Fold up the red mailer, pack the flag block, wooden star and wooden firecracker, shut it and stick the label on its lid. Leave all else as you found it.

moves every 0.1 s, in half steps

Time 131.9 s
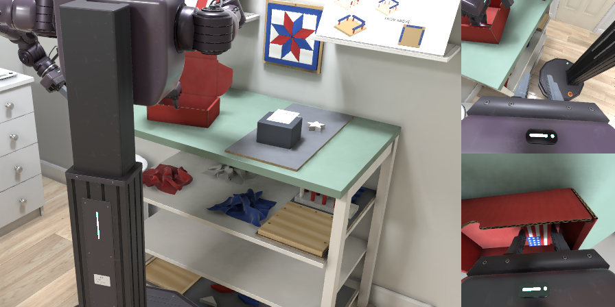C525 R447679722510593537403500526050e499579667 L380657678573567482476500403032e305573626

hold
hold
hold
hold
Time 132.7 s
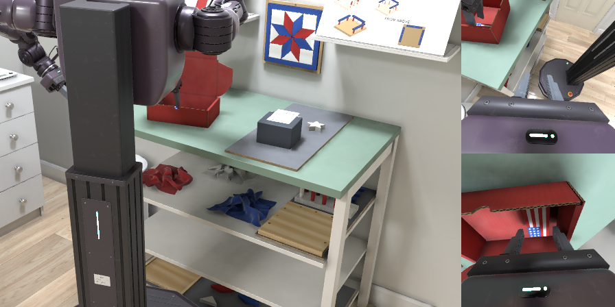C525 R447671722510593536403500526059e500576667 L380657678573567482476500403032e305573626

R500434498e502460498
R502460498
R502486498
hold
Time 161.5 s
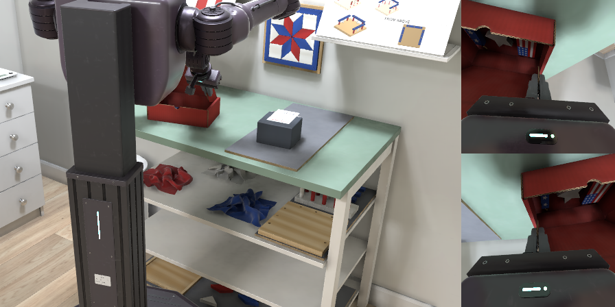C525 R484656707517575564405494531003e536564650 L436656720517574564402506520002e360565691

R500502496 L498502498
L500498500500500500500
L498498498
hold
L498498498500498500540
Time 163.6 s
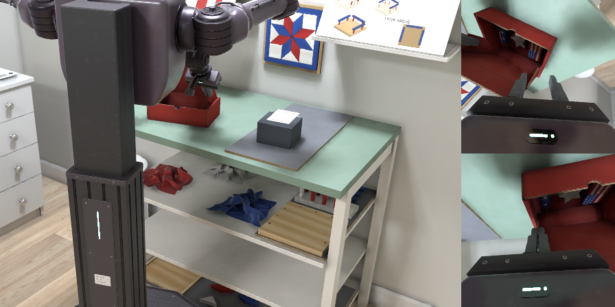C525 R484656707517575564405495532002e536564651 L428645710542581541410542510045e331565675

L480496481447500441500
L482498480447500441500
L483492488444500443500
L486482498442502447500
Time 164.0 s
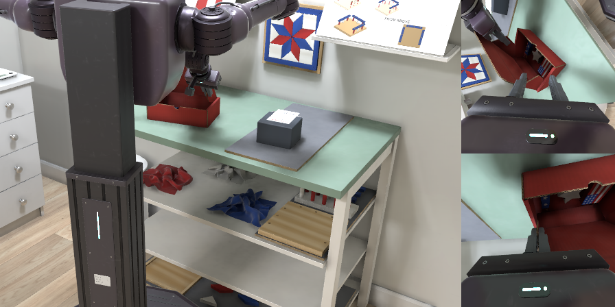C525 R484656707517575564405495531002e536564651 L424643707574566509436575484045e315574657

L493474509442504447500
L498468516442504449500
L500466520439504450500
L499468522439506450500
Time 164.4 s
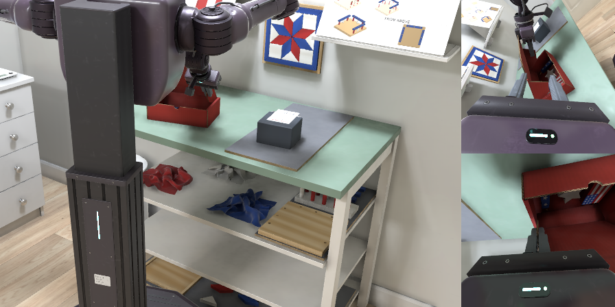C525 R484656707517575564405495531002e536564651 L424636712594531484465578449045e317578660

L499472522445506453500
L497474522449506458500
L497484512465506474500
L500496502487502490500
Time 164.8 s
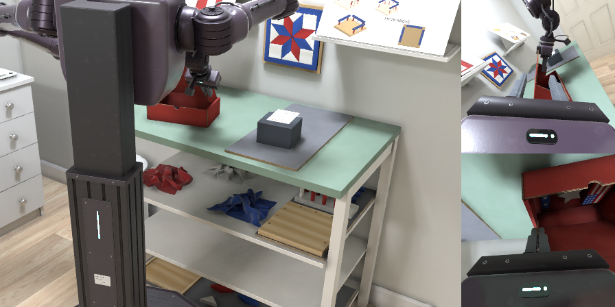C525 R484656707517575564405495532002e536564651 L423632716597501474480565427045e322588665

hold
hold
hold
R500500498 L502498498
hold
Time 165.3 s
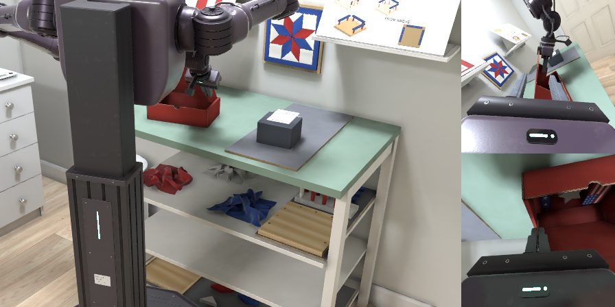C525 R484656707517575564405495531002e536564651 L423632716597500475481566427045e322589665

L504496497
hold
L502498498
hold
hold
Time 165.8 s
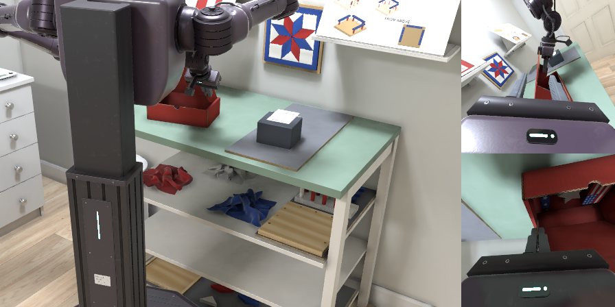C525 R484656707517575564405495532002e536564651 L423632716597500475481566427045e322589665

L523500493498504500485
L544504489
L552502488498502500500
L552500484e521504523
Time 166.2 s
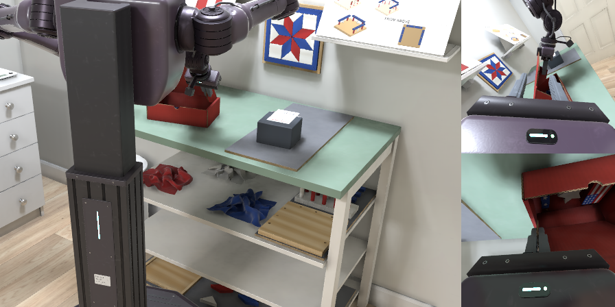C525 R484656707517575564405495531002e536564651 L431633714596500473479564426038e325591668

L551498482
L546498485
L529498491
hold
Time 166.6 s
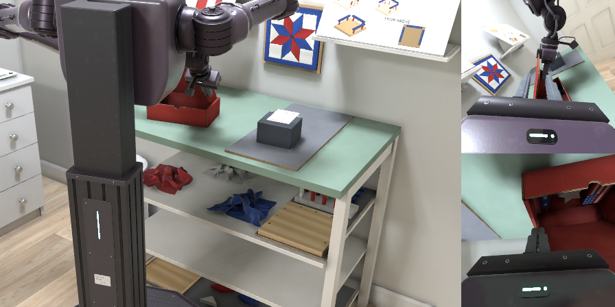C525 R484656707517575564405495531002e536565651 L440633712596500473479564426030e328591671

hold
hold
hold
R502500498502500502540 L502498496500500500470
R502500498502500502540
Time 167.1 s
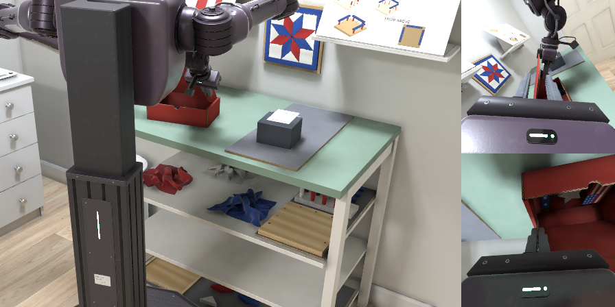C525 R484656707517575564405495531002e536565650 L440633712596500473479564426030e328591671

R500500498500500500540
R500500498500500500540 L500500498
R500498498500500502540
R500498498502500502540
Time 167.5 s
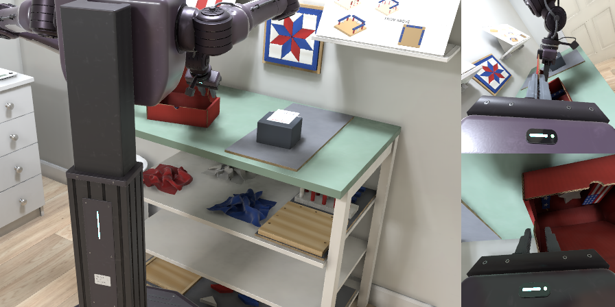C525 R484656707517575564405494531035e536565650 L440633712596499473479565426002e328591671

R500498498502500500540
R500498496500500500540
R498498498500500500531
hold
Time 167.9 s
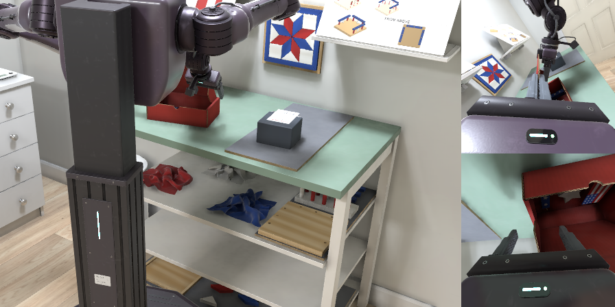C525 R484656707517574565405494531093e536565650 L440633712596500473479565427001e328591671

hold
hold
R501496494
R498480482
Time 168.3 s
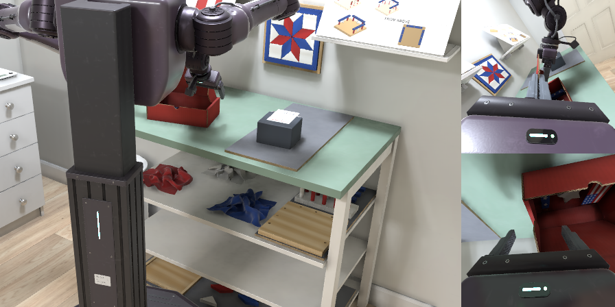C525 R484655706517574565405494531095e536565650 L440633712596500473479565427001e328591671

R494464469
R490458463
R495460459500502502500e497470496 L500500496500500502500
R525478447494512513500e530476467
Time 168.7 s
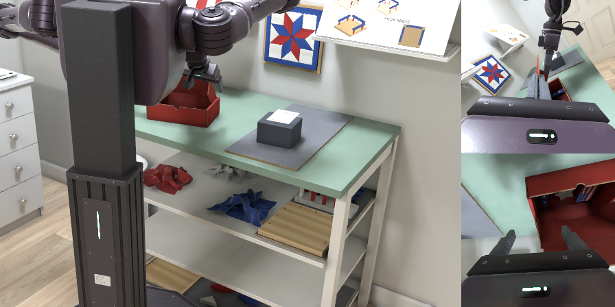C525 R483647698516575564406492533095e536560649 L440633712596500472479565427001e328591671

R552502432489524527500
R550530419483536538500
R535548413478544546500
R525552426476546548500
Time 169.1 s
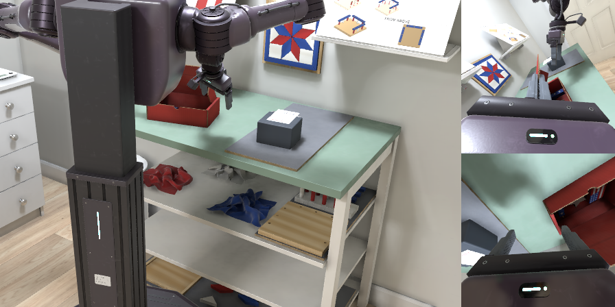C525 R492654681508587549425472560095e552564633 L440633711596500473479565427001e328591671

R526544453476548548500 L500500500
R528514505474550545500
R526482555472550545500e509492477
R516474585473548543500
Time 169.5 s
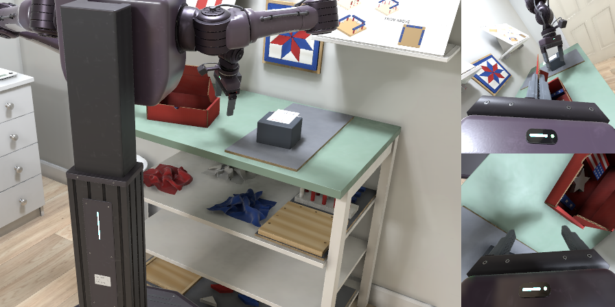C525 R498656685491594532466467588095e559568619 L440633711596500473479565427001e328591671

R505484591471548543500
R486504587469550541500
R470520581469550541500
R460530568469550539500
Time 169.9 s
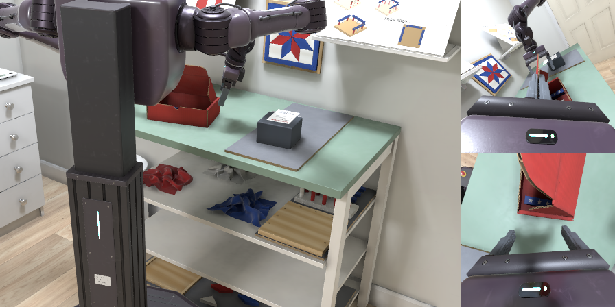C525 R494658705469594516510486599095e554570630 L440633712596500472479565427001e328591671

R458532549470546535500
R473520525481528522500
hold
R500498498
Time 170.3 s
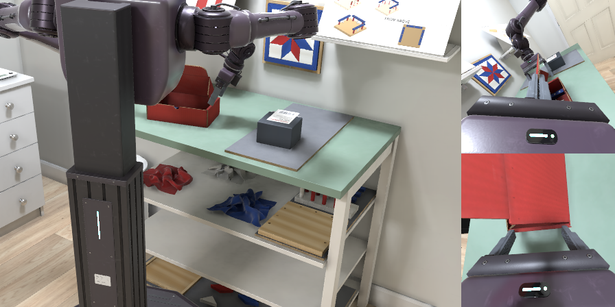C525 R489661710459591511528500596095e550576637 L440633712596500472479565427001e328591671

hold
R500502498
R500512498
R498522498500498500500
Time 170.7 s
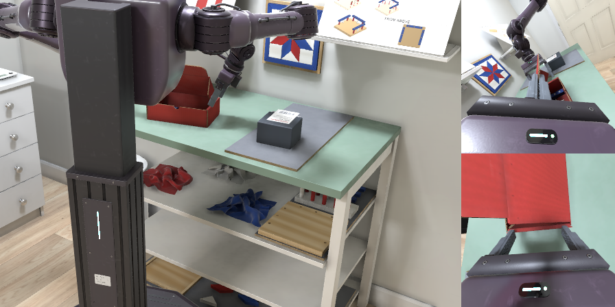C525 R489663710459591512528500596095e550576637 L440633712596500472479565427001e328591671

R498522498e492504513
R500518498
R500516498
R502520496 L498504496500500500500
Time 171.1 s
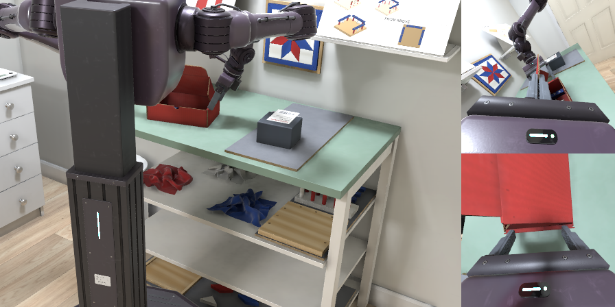C525 R489666710459590512527500596095e549577638 L440633711596500473479565427001e328591671

R502522496 L494520479508500499500
L490540463515498496500
L489554458519498494500
L489562460521500494500
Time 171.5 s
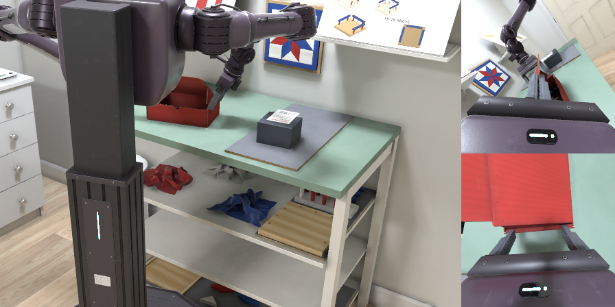C525 R489666710458590512527500596095e549577638 L438642704596500473483575436002e327593670

L490566467521500496500
L493564475519500496500
L496542485510500499500
L498516496506500501500
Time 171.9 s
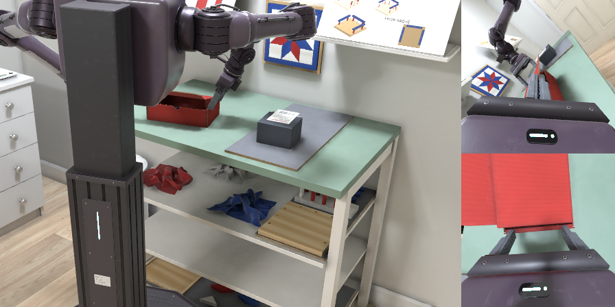C525 R489666710458590512527500596095e549577638 L436652700596500473485583446002e329596670

L498498500523500495500
L500490502546498487500
L500486504558498485500
L501488508560500483500
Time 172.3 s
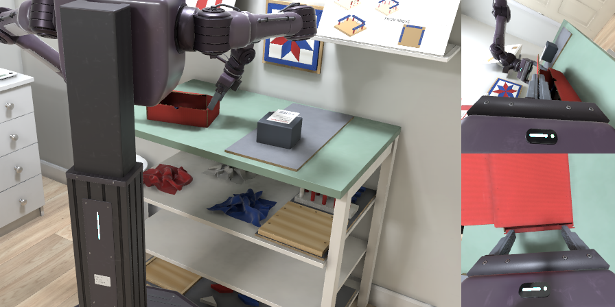C525 R489666710458590512527500596095e549577638 L437650700596500473494597478001e329595670

L503488512562500483500
L504486517562500483500
L506488521563500481500e516492518
L505490523563500481500
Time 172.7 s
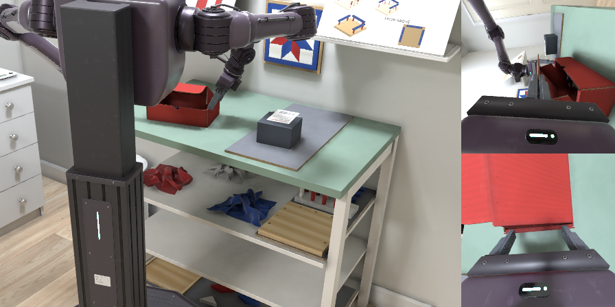C525 R489666710458590512527500596095e549577638 L437648703596500473506597524002e331592673

L507490529563500481500
L508490531563500481500
L508490533563500481500
L508490533558500483500
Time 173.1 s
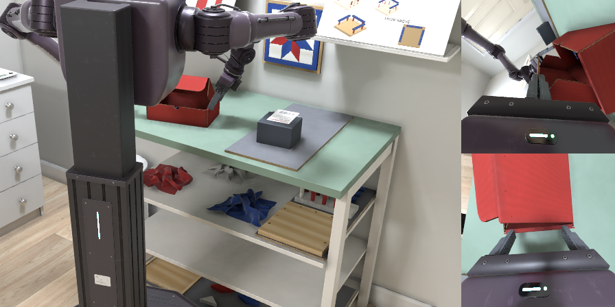C525 R489666710458590512527500596095e549577638 L439646710596500473518574565002e335592677

L506492521535500490500
L501494506508500497500
L499492494479500504500
L497488488457500509500
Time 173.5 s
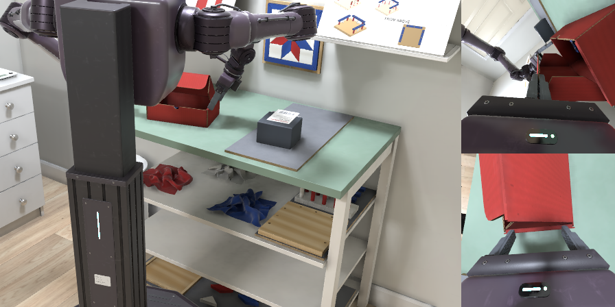C525 R489666710458590512527500596095e549577638 L440645712596501473517575564001e336592678

L495484487448500512500
L497482490446500512500
L497482492446500512500
L497484492450500512500
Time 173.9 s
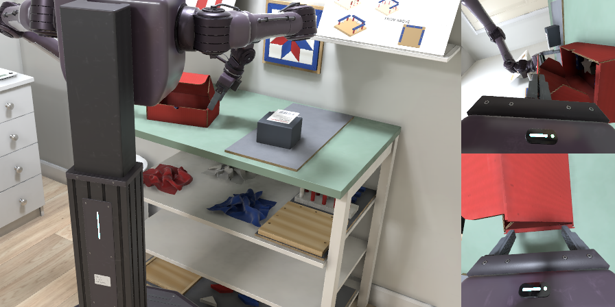C525 R489666710458590512526500596095e549577638 L439641710596501473507596529001e332591675

L498490496469500506500
hold
L500498498498500500500
hold
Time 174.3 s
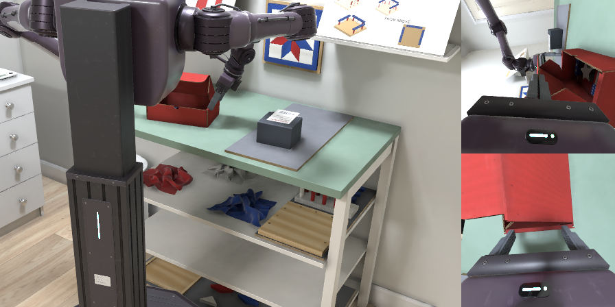C525 R489666710458590511526500596095e549577638 L439641709596500473505598520001e331591674

hold
L500500498500500498540
hold
hold
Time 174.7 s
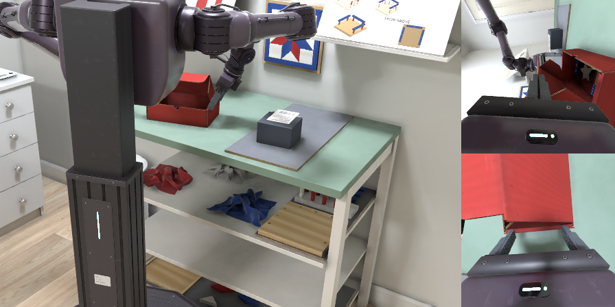C525 R489666710458590511526500596095e549577638 L439641709596500473505598519001e331591674

L500498500
hold
hold
hold
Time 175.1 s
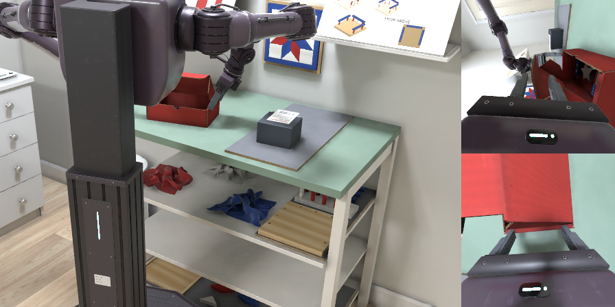C525 R489666710458590511526500596095e549577638 L439641709596500473506598520041e331591674

hold
L496500502
L469500508e492492497
L444496515498500504500
L454472513482500518500
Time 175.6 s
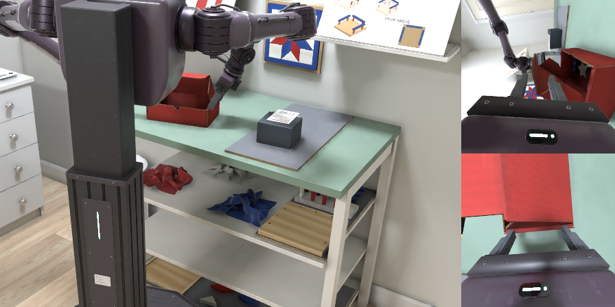C525 R489666710458590512526500596095e549577638 L432640711596501473505598519041e329589672

L479448506466500532500
L504446502455498543500
L518454498450496548500
L529462497447492552500
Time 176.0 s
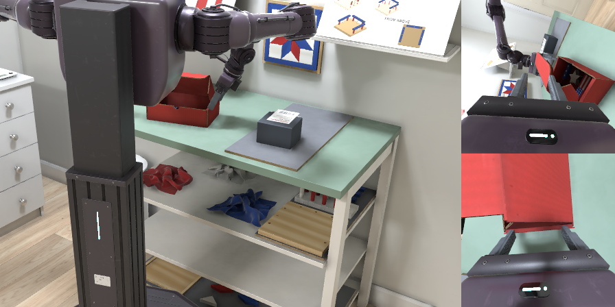C525 R489666710458590511526500596095e549577638 L431629712594521472475596487041e324576669

L534466498449488552500
L542476499451484553500
L548488500451480553500
L553500498453476553500e553462543
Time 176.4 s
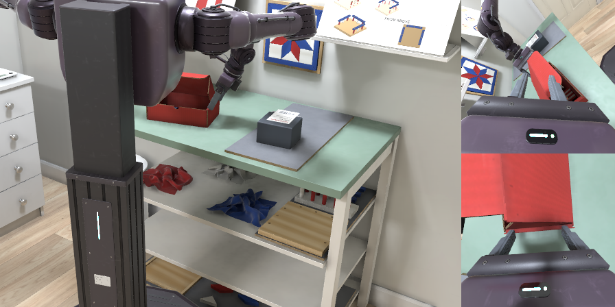C525 R489666710458590511526500596095e549577638 L440624712584546470445567449041e330568674

L552510500455472553500e563460544
L550514500459468554500e571466543
L551516498461466554500
L551512496463464554500
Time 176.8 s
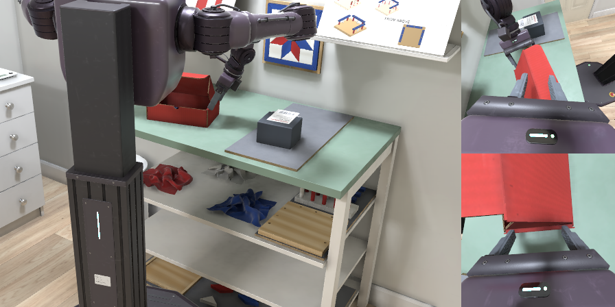C525 R489666710458590512526500596095e549577638 L451627711567568469443521421041e345560684

L549512498465462554500
L544520499470458553500
L536526498476458549500
L518518498486474531500
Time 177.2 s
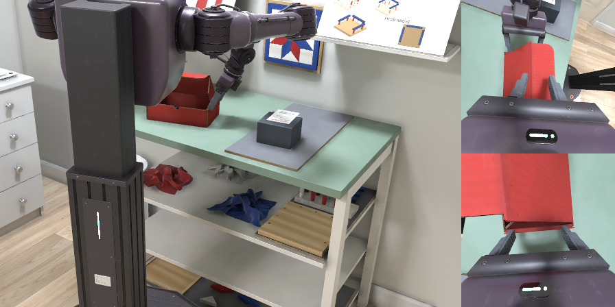C525 R489666710458590512526500596095e549577638 L461631711546584469470482406041e365556690

hold
hold
L498500500
hold
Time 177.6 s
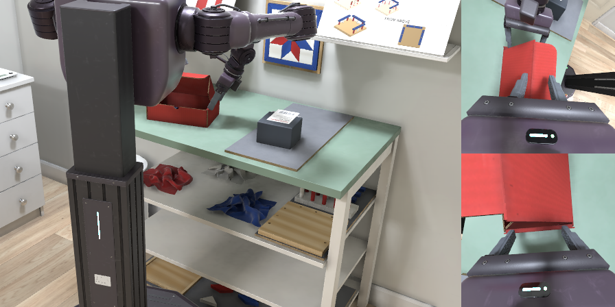C525 R489666710458590512526500596095e549577638 L461632711543585470474479406041e368556690

hold
L500502500
L498502502
hold
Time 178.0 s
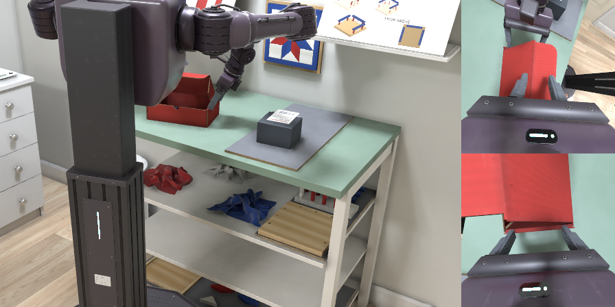C525 R489666710458590512526500596095e549577638 L461632711543585469474479406041e368556690

hold
hold
L499524494
L497544488504498498500
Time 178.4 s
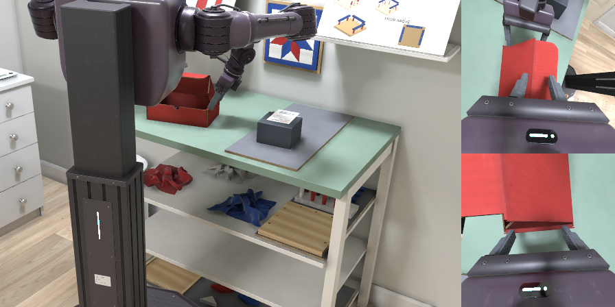C525 R489666710458590512526500596095e549577638 L461636710543585470474480406041e367557691

L495542489523498495500
L497530494542500489500e451506490
L498528496548500488500e453504488
L498532498546500487500e461514491
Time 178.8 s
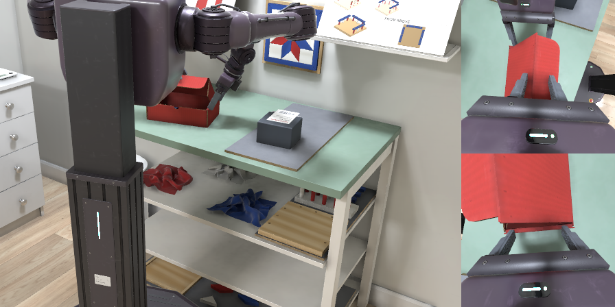C525 R489666710458590512526500596095e549577638 L461643708551586496474511404042e358559689

L500536502533500492500e478520497
L501540508519498496500e496516502
L502542514502500500500
L504540517494500501500
